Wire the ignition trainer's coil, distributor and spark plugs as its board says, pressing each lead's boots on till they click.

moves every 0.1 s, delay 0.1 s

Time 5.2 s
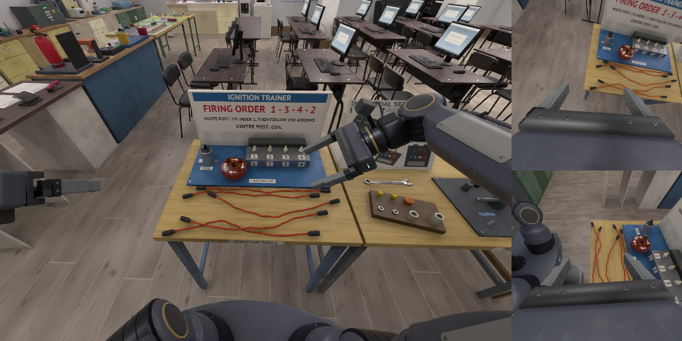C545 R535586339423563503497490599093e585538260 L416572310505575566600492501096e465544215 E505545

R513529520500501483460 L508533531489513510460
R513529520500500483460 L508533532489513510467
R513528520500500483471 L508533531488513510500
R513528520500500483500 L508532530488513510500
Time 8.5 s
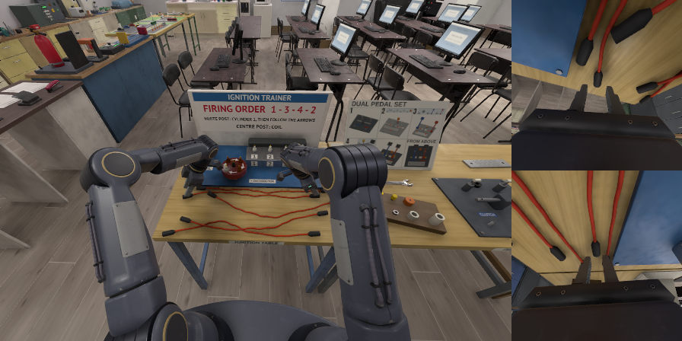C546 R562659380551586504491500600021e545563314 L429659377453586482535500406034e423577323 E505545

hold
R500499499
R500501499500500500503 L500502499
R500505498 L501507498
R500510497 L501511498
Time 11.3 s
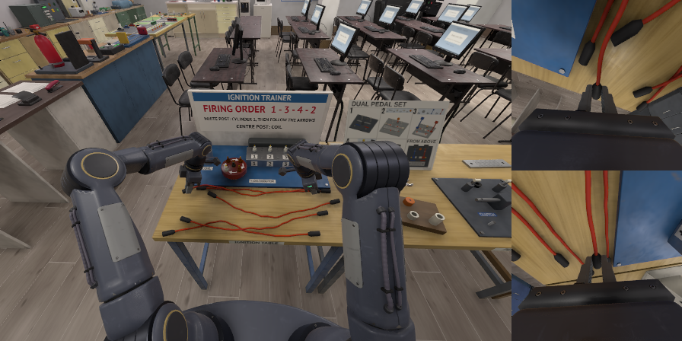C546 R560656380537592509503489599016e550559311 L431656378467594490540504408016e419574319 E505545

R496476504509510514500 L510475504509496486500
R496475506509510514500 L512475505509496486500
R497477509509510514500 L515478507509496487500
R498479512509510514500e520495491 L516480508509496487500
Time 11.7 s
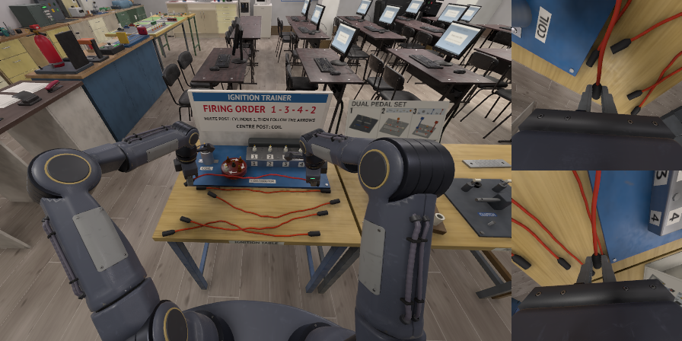C546 R558646382520597516520479596016e557552305 L435646380485599502546508412016e414568310 E505545

R499480516510510514500 L519482510509496487500
R499481519510510514500 L521482512509496487500
R499484521510510514500 L522485513509496487500
R500486522509510515500 L523486513509495486500e492503496
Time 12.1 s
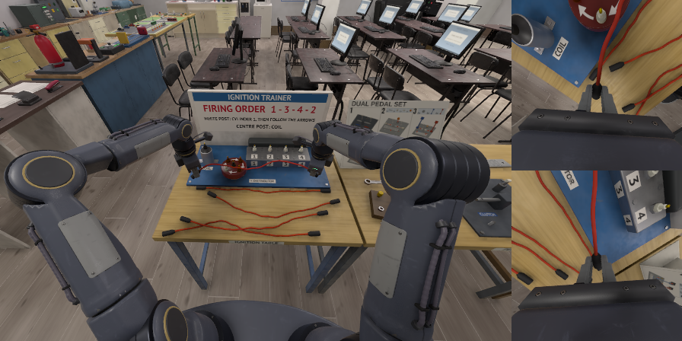C546 R557638389504596527539474588016e564550302 L443639385503599514553511416016e411565306 E505545

R501487523509510514500 L524489513509496486500
R501488524510510514500 L524489514509496486500
R501490524510509514500 L524490514509496487500
R502490525510510514500 L524491514509496487500
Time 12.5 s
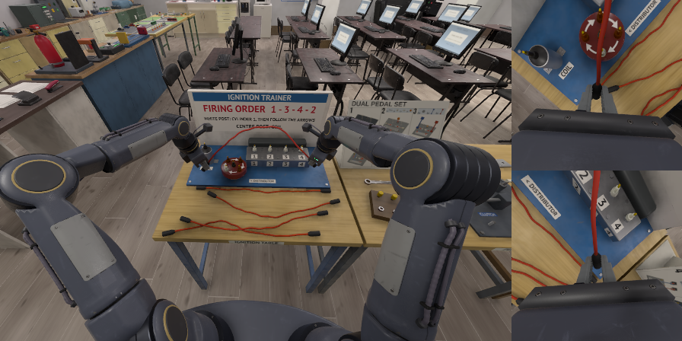C546 R557633399490591539556473578016e570552302 L452635391520594527560510421016e409566304 E505545

R503490525509510514500 L525492514509496487500
R501490525509510514500 L524492514509496487500
R501491525510510514500 L524492514509496487500e495508503
R501491525510510514500 L523492514510496487500e494510504
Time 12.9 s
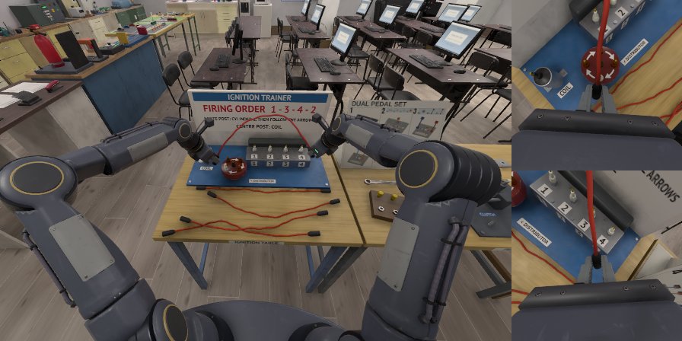C546 R557630410478582552572477566016e574555305 L462631398534585541566509426016e407567304 E505545

R501492525509509514500 L523493515510496487500
R501493525509509513500 L522493516509496487500
R499495526510510514500 L523495516509496486500
R497496526510510514500 L522497517509496486500e504507509
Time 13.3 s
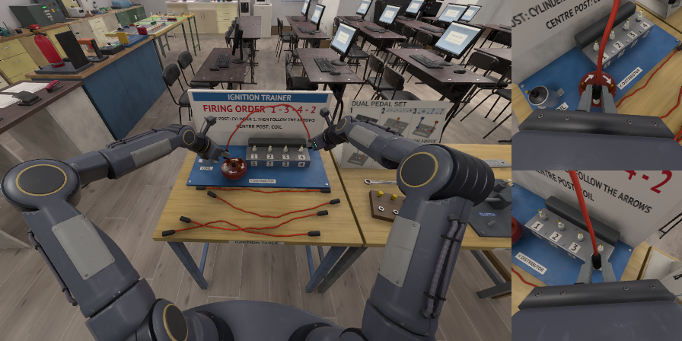C546 R557627421471570566584485553016e578559308 L471629405546571554572506431016e406571306 E505545

R496499525510510514500 L520500517509496487500e506506511
R495502524509510513500 L519502518509496487500e507509513
R495504523507508510500 L518504518507496490500
R493505521505505508500 L516506517505497493500
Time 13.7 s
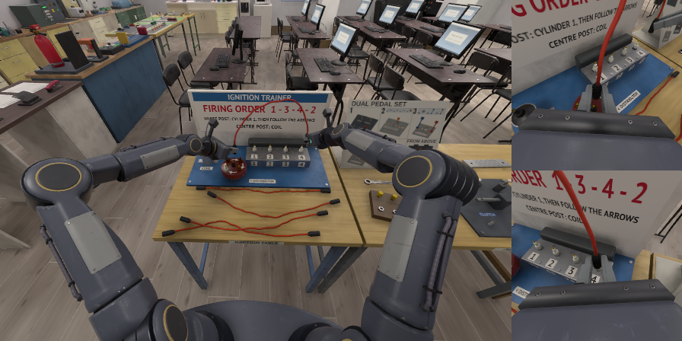C546 R555627432469555577592497539016e582565312 L479629412554554564576501435016e407573310 E505545

R496504513503503504500 L510503510
L504501503
hold
hold
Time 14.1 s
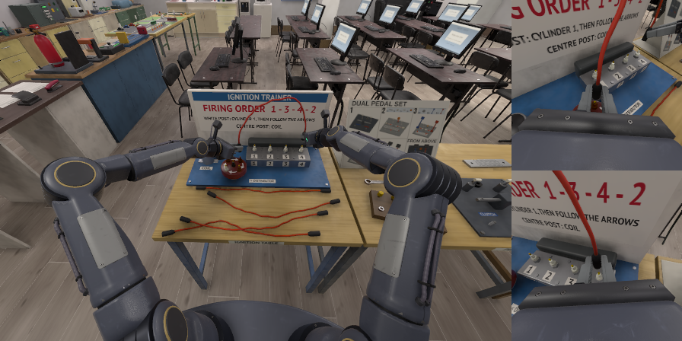C546 R554629436470551580594500535016e581571316 L483631416555550567578500437016e410576314 E505545

hold
hold
hold
hold
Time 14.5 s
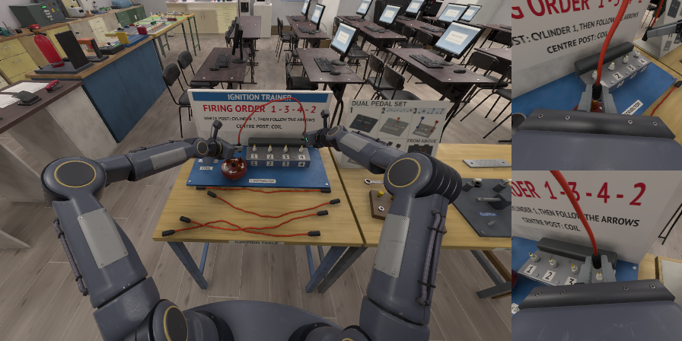C546 R554629436470551580594500535016e581571316 L483631416555550567578500437016e410576314 E505545

hold
hold
R501508498 L500508500501500499500
R501517498 L500516500502500499500
R501519498 L500518500
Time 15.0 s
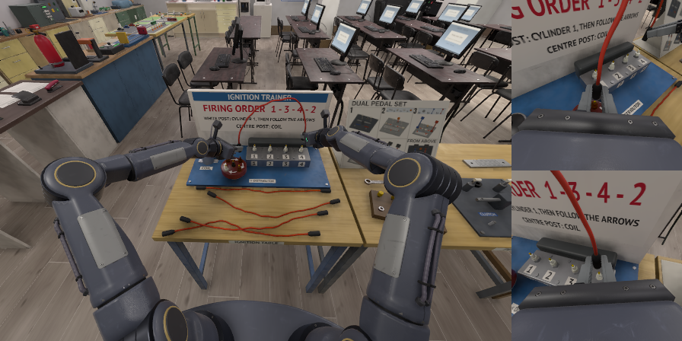C546 R554629436470551580594500535016e582571316 L482632417555550567578500437016e410577315 E505545

R501514498 L500512499
R500512498 L500511499
R500512499 L500511499
R500513499 L500512499
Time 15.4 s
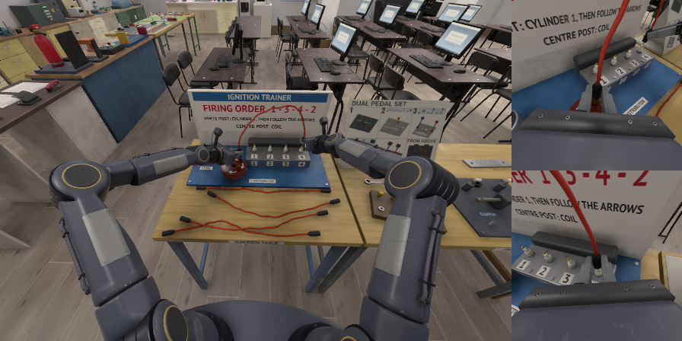C546 R554637436470551580594500535016e584575318 L482638417555549568578500437016e409581316 E505545

R500513499500500500500 L500513499
R500514499499500499500 L500514499499500501500
R500518499497500499500 L500517499497500502500
R500519498496500499500 L500518499
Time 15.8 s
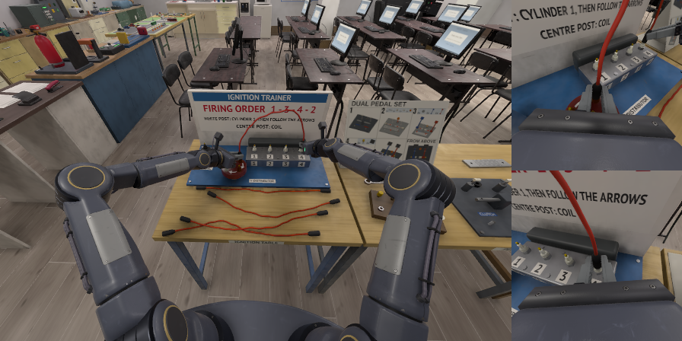C546 R554641437470551581594500535016e586578320 L482643417555548568577501437016e408584318 E505545

R500522498 L499520499496500503500
R500522498495499499500 L499519499
hold
L499516499
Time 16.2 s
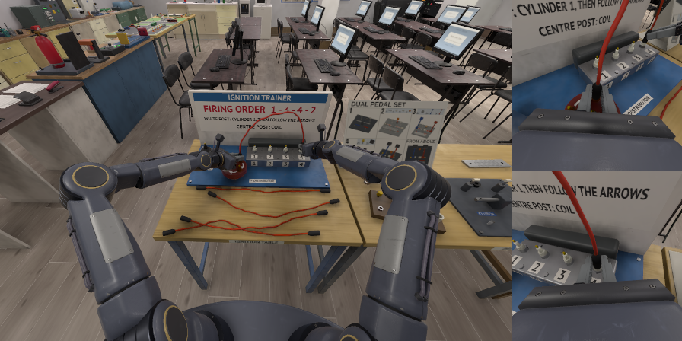C545 R554643438470551581594499535016e586579321 L483644418555548568578501437016e409584320 E505545

hold
R500516498 L499515499
R500508499497499500500 L500507499498501501500
R500499499499499500500 L500499500499501500500
R500497499 L500497500
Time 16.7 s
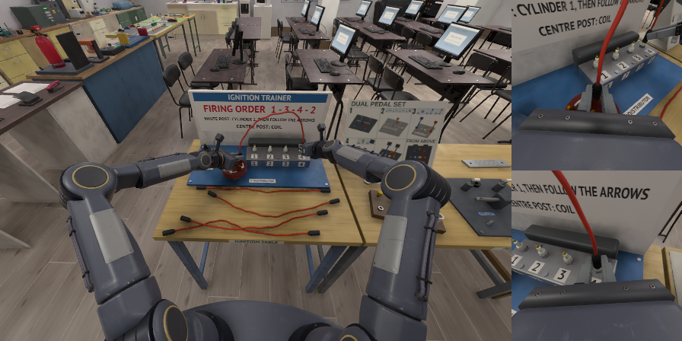C545 R554643437470551581594500535016e586579321 L483644418555548568578501437016e409585320 E505545

R500496499500500500500 L500497500500500500500
hold
hold
R500498499500500500510 L500498500501499500510
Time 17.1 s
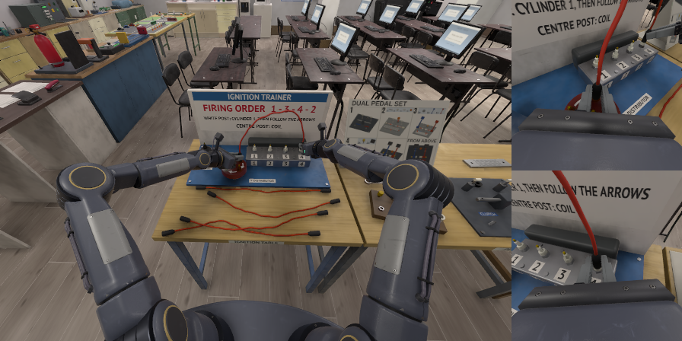C546 R554642436470552580593500536016e586578319 L483644417555549567577500436016e408584318 E505545

R500499499 L500499500
L500500499
R500500498
R501502497 L499501498
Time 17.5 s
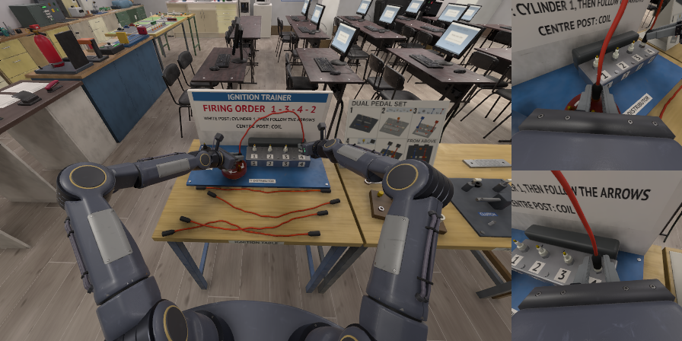C546 R554642436470552580593500536026e585578319 L482644417555549568578500437025e409584318 E505545

R502500494 L497499495
R504495487499498498500 L491494488499502503500
R506490479496496494500 L486489482497503506500
R507489477493493490500e491476489 L484487481495505511500
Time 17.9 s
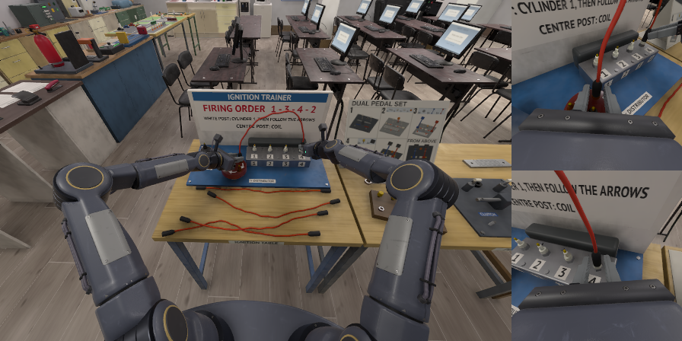C546 R555642434470552580593499536026e587576317 L481644414555550567577501436026e407582316 E505545

R506491478491491488500e485478492 L485490481494507514500
R507494479489491486500e483482494 L484491483493507516500
R507495479489491486503e483485495 L484492483493507516503
R507495478490491486500 L484491484493507516500
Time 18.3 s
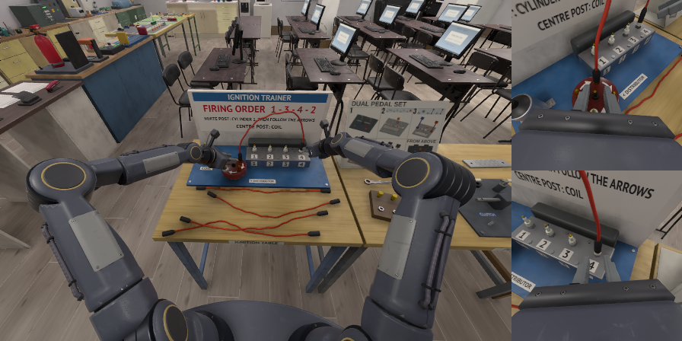C546 R558639425471566570587489547026e582567313 L474640407550564558571509430026e408573310 E505545

R508496477490490486500 L482493485493507516500e505489494
R508498477490490486500 L481493486493507515500
R509499477489491486500 L479493486493507516500
R508500477489491486500 L479493487493507516500
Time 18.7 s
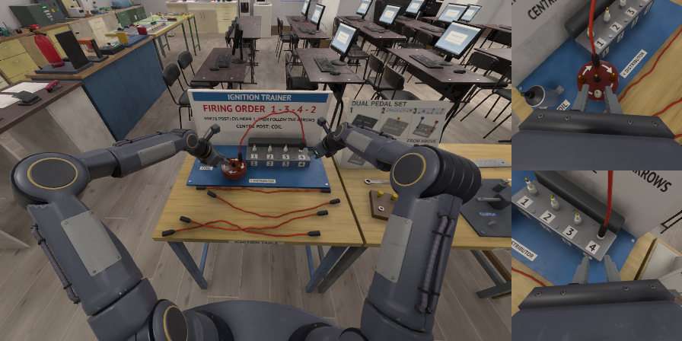C546 R561637416477580556577479561029e577561310 L467637401539580546560515422029e410567307 E505545

R508501477490491486500 L479494487493507515500
R509503477490490486500 L477494488493507516500
R509503477489490486500 L476494488493507516500
R509503477489490486500 L477497488493507516500
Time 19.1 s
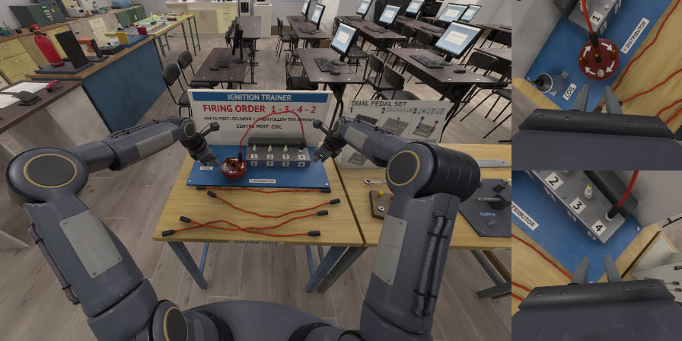C546 R565638407488590542563475573029e573558309 L458634396524591534548519415029e413563306 E505545

R509504477490491486500 L477500489493507516500
R509505477490491486500 L478506490493507516500
R509506478490491486500 L481511491493507516500e506505510
R509508478489490486500 L484517492493507516500
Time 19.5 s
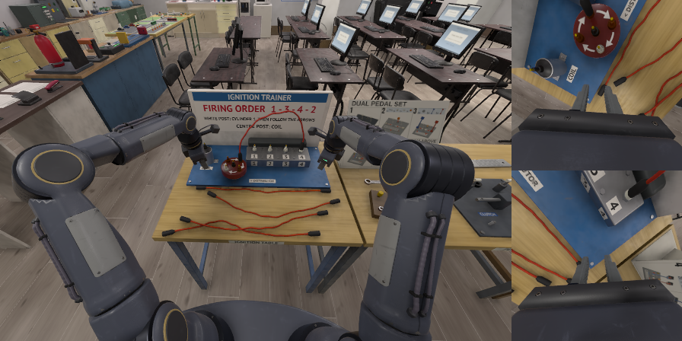C546 R569639399502596528547475585029e569557308 L449634392506597522535519408029e417562307 E505545

R508509480489490486500 L489520494493507516500
R508513482489491486500 L492522495493507516500
R507515485490491486500 L494522496493507516500
R506518488490490486500 L495521497493507516500
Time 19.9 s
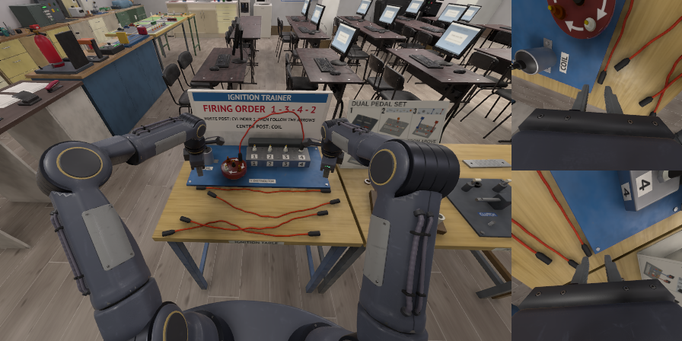C546 R572643391519597515530480593029e564557309 L444642389486598512522515404029e421565312 E505545

R505518492489490486500 L496521498493507516500
R504519495489491486500 L497521498493507516500
R503519497490491486500 L497521498494507516500
R503519497490490486500 L497520498494507516500
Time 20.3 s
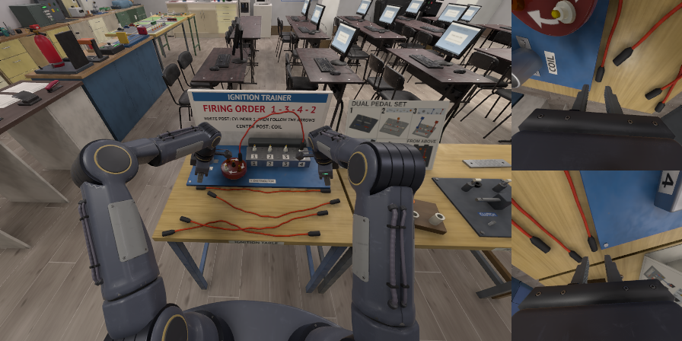C546 R575651388537593505514489598029e557562314 L442651388466594504509508401029e428569320 E505545

R503517497491491487500 L497519498494507515500
R502510499494494492500 L498512499496504509500
hold
hold
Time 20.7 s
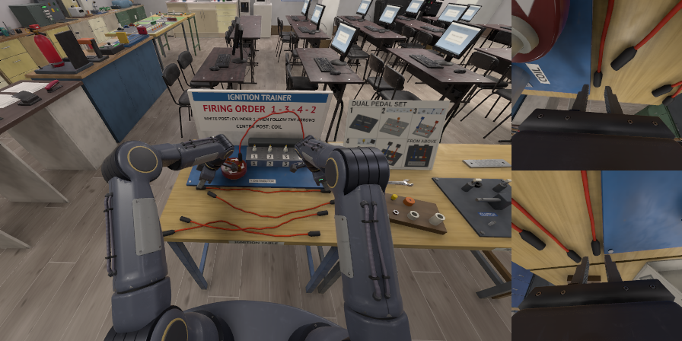C546 R576658387552586500501500600029e550568319 L441659388449586500500500400029e436574326 E505545

L500499498500500500500
R500500499
hold
hold
R500501499 L500500499
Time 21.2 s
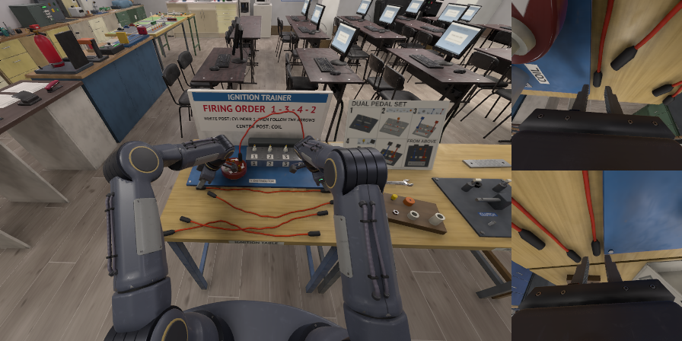C546 R576658387552585499501500600029e550568319 L441659388448586500500500400029e436574326 E505545

hold
hold
hold
R500508499 L500508499e498508504
R500516498 L500515498
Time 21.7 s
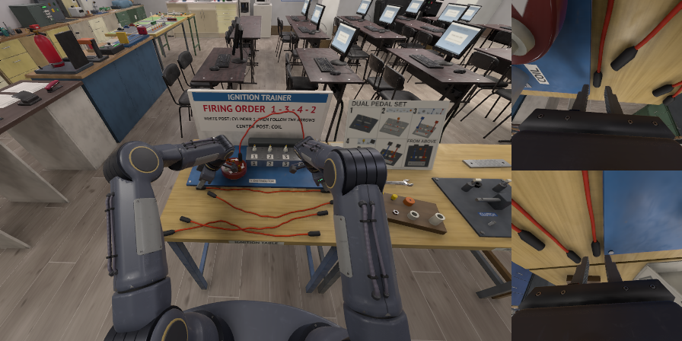C546 R576658387552585499501500600029e550569319 L440659388448586500500500400029e436575326 E505545

R500516496 L500514496
R500506494 L500505494
R500501489 L500500488
R499499485 L500500483
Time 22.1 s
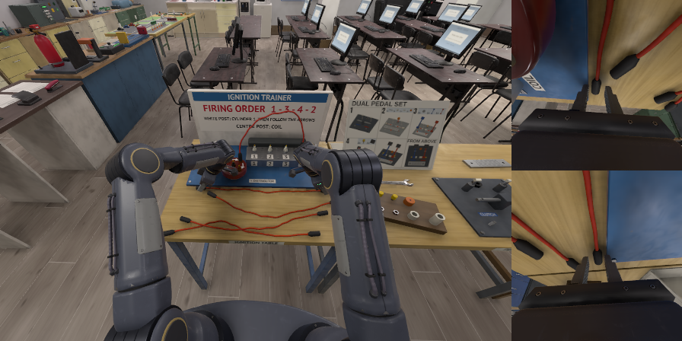C546 R576664386552585499501500600029e549570320 L440664387448586500500500400030e435576327 E505545

R499499486 L499500485
R500499491 L500499491
R501498500 L500496501
R501496506 L501494508
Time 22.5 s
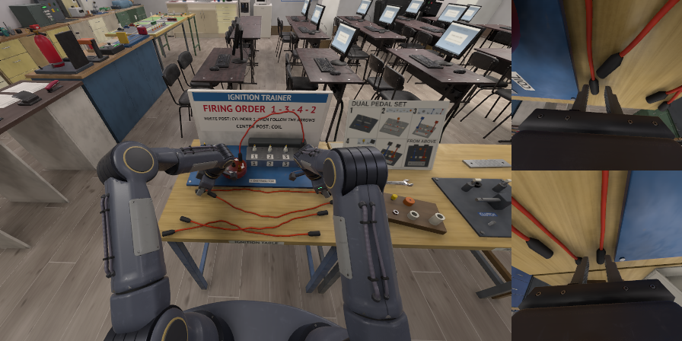C546 R575663382552585500500500600029e549567318 L440664382448586500500500400029e434574325 E505545

R501496506500500500500 L501495507
hold
L500498499
R500499500
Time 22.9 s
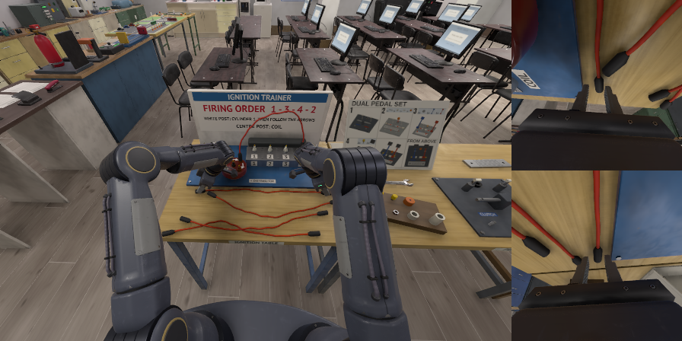C546 R575662384552585500501500600029e549568318 L440663384448586500500500400029e434574326 E505545

hold
hold
R501499500500504500496 L500500497500493500505
R501500501500507500500 L500500495500486500500
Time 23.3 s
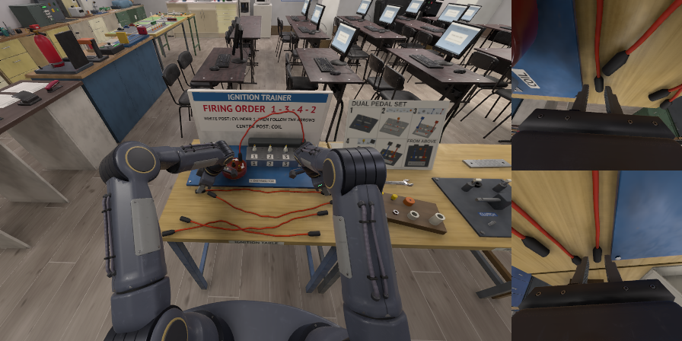C546 R575662384552585500501500600029e549568319 L440662384448586500500500400029e434574326 E505545

R501506501500506500500 L501505496500489500500
R500511500 L500510498
R500510499 L500510498500499500500
R500506499 L500506499
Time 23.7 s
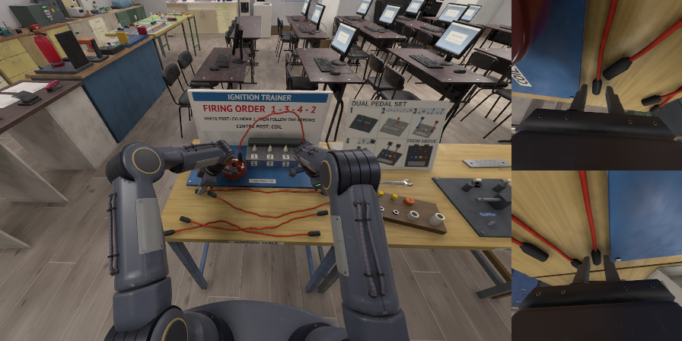C546 R576665384552585496508500600025e548571321 L440665383449586493513500401034e436577327 E505545

hold
L500500499
hold
R500499499500500500475 L500499499500500500466
Re504502502
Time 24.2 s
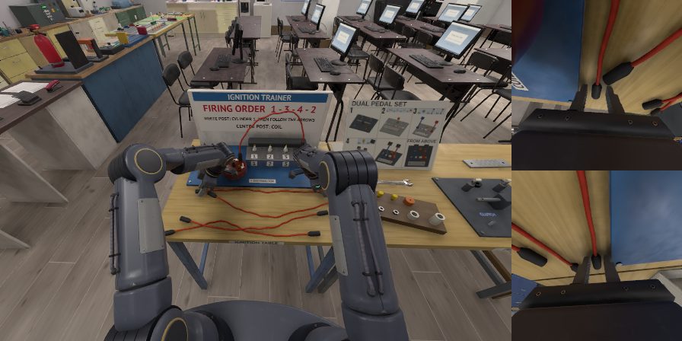C546 R576666384552585496508500600025e548572321 L440666383449586493514500401034e436577328 E505545

hold
hold
hold
hold
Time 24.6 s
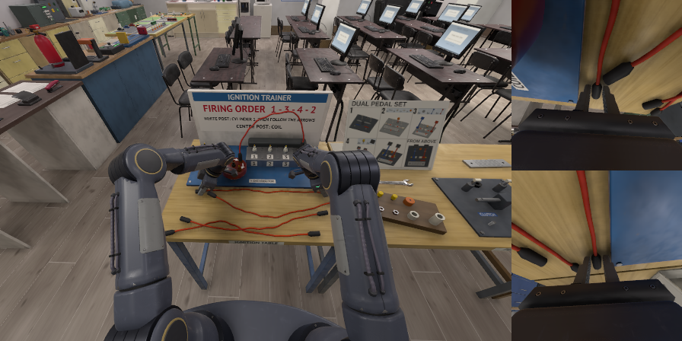C546 R576666384552585496508500600016e549572322 L440667383449586493514500401016e436578328 E505545

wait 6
R500498499
hold
hold
hold
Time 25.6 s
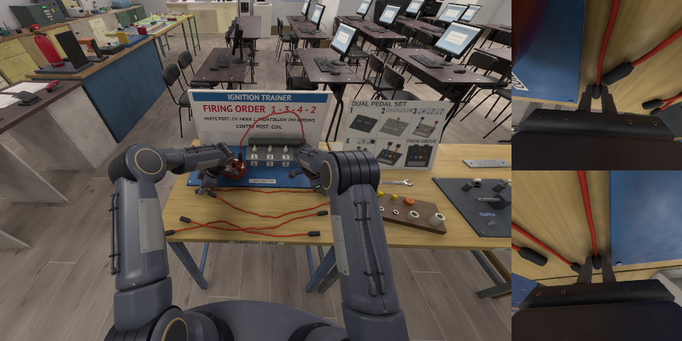C546 R575666384552585496508500600016e549572321 L440667383449586493514500401016e436578328 E505545

R498488500503502504500 L502491499503498496500e492497496
R496477500506505508500 L504482500506496492500
R495470500508507511500 L505477500508493489500
R494472501509508513500 L506478501509492487500
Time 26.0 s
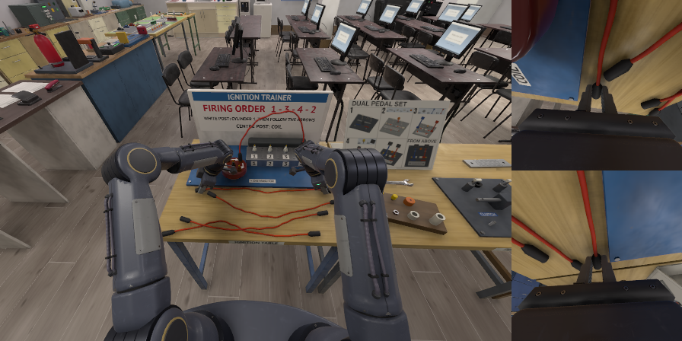C546 R575662385547588498511497599016e551568319 L441663383453588495516503401016e433575326 E505545

R493473503510509515500 L507480501510492486500
R492473504511509515500 L506479501510491485500
R491473505511509515500 L507478502510491485500
R489475508510508514500 L506479502510492485500
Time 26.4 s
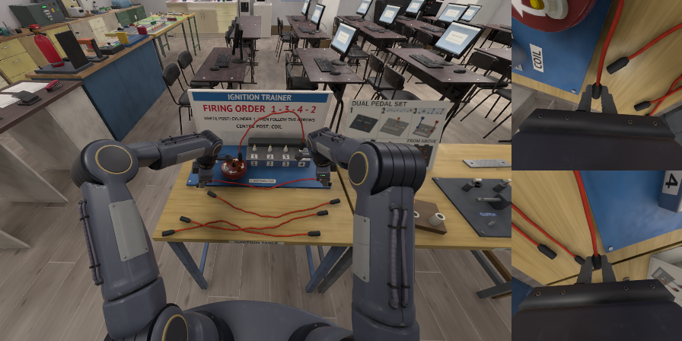C546 R572650386529596505524487596016e559560312 L444655384471596504529512405016e426568318 E505545

R487476512510508514500 L507480503510492486500
R486478515510508514500 L508479504510491486500e484491482
R485482518510508515500 L509480505510492486500
R483483520510509515500 L509479507511492485500
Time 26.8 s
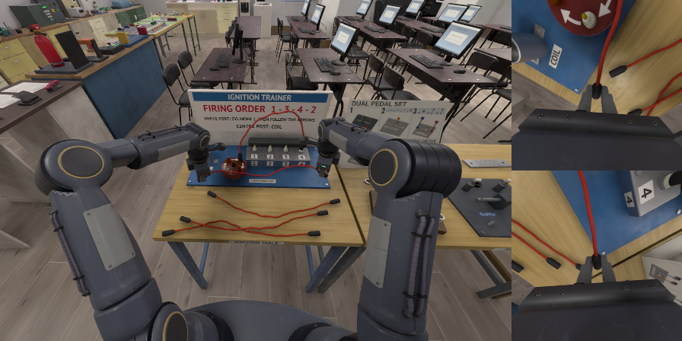C546 R567641391511598516538481590016e564555308 L446646386489598515543519412016e420563310 E505545

R483485521510509515500 L511480508511492485500
R483486522511508514500 L512481510510491485500
R483487523511508514500 L513483511510491485500
R482489523510508514500 L514483513510492486500
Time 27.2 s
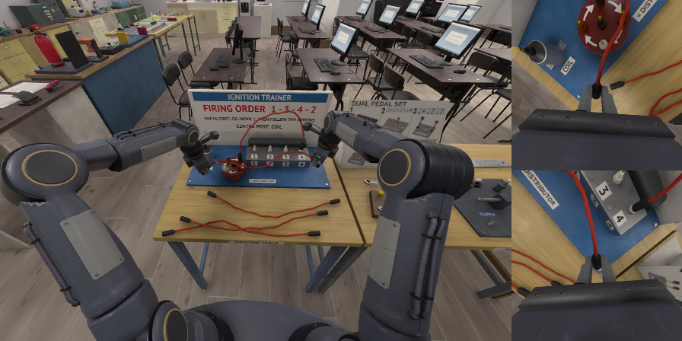C546 R559635400493595529554479582016e568556307 L450639390506595530558521421016e416559303 E505545

R482489523510509515500 L515485514510492486500
R483490524511509515500 L515487515510492486500
R483490524511508515500 L515488516511492485500
R482491524511508514500 L515488517511492485500
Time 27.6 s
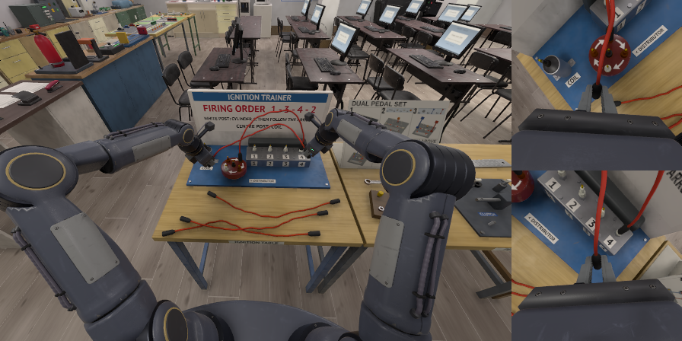C546 R552631409479587544567481571016e570557308 L456633396520587545570519432016e414558301 E505545

R483491524511508514500 L515490517510491485500e502499502
R484492524511508514500 L514493518510491486500e507498504
R485493525510508515500 L514495518511492486500e509499506
R485495526511509515500 L513498519511492486500e509501509
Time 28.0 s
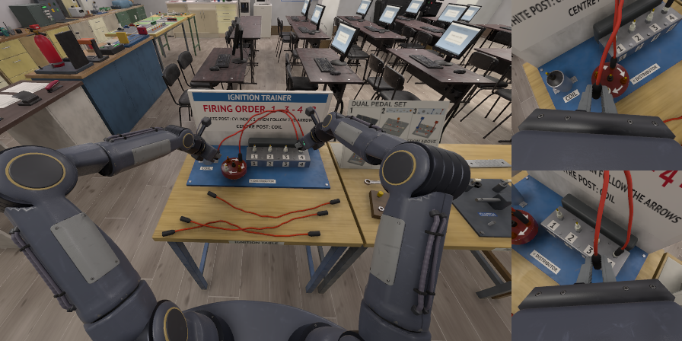C546 R544628420468574559578486560016e572560311 L462629403530574560582513444016e415558301 E505545

R485497526511509515500 L511501520511492486500e509503512
R486501525510509514500 L510502520510492486500
R488504524508507511500 L509504518508493489500
R490506521506504507500 L508504516506495492500
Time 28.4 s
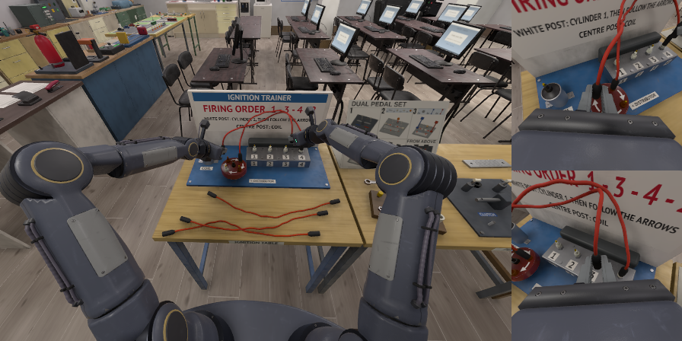C546 R538627430462558572587497549016e574566315 L466630412535557574589504455016e418559305 E505545

R494504513504502504500 L506503510
R498501505
hold
hold
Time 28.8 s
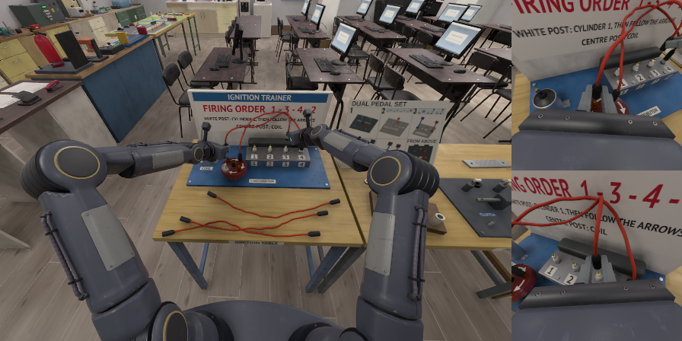C546 R535629436461551577589501545016e574572319 L468631417536551578591500459016e420561308 E505545

hold
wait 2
L500498500
hold
hold
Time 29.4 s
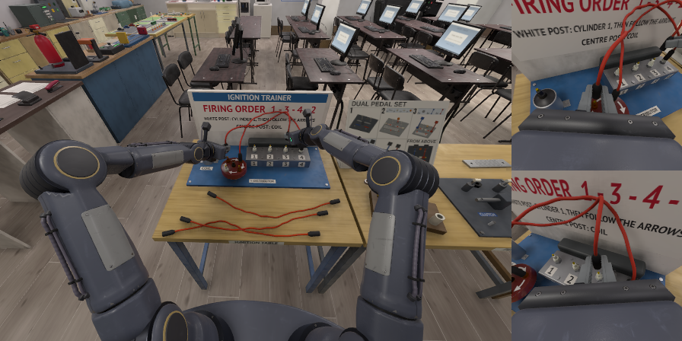C546 R535629436461551577589500545016e574572319 L468631417536551578591500459016e420561309 E505545

hold
R500509499 L501508499501500500500
R500519499 L501516499
R500521500 L500518499501500499500
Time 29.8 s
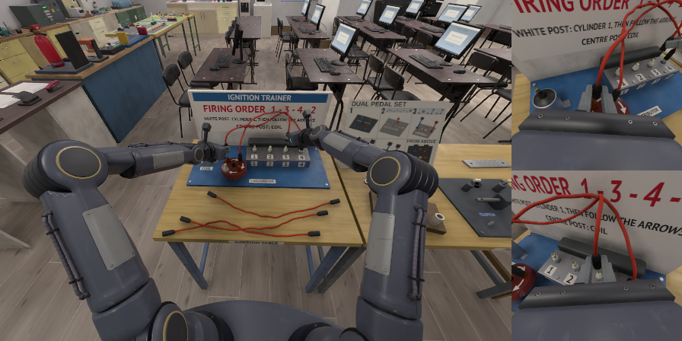C546 R535631437461551577589500545016e575572320 L468633417536551578591500459016e420562309 E505545

R500515500 L500513499e497510507
R500511499 L500511498e497509506
R499512498 L501512498e498509506
R500513499 L500513499e498509507
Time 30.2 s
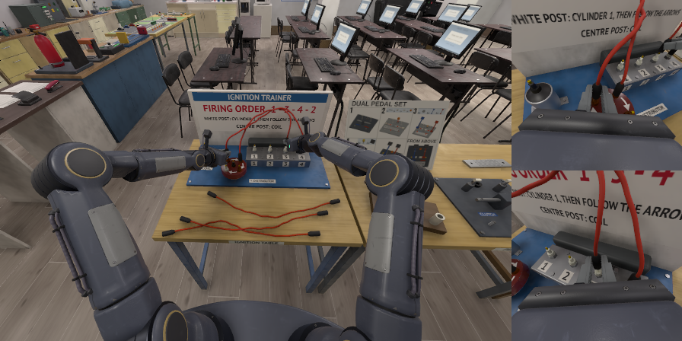C546 R535638437461551577589500545016e576576321 L468639417536550579591500459016e419565312 E505545

R501514499 L500513499499500501500e498509507
R501514498499500499500 L500513499
R501521498497500499500 L500518499497500501500
R500521499496500499500 L500517499496500501500
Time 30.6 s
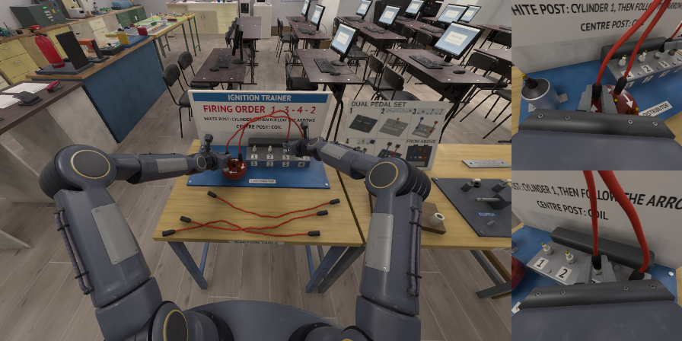C545 R535642437462551577589500545016e578579323 L468643417535550579591501459016e418568314 E505545

R500522499 L500518499
R500520499496499498500 L500519499
hold
hold
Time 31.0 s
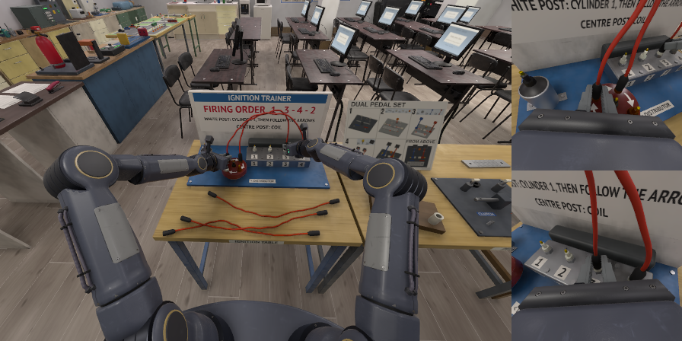C545 R535643438462551577589500545016e578581325 L468645418535550579591500459016e418570317 E505545

hold
R500508499498500499500 L500506499498500501500
R500499499499500500500 L501499499499500500500
R500496499 L501497499
